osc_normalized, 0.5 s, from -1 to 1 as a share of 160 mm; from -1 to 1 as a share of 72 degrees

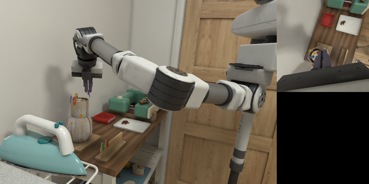R 812 -129 236, 7 -45 -89, -99 -15 -1, 5. Camera 618 629 401, -2 -98 -21, -100 0 7

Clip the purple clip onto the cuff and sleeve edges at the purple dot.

[-0.001, 0.002, -0.034, 0.000, 0.000, 0.000, 0.93]
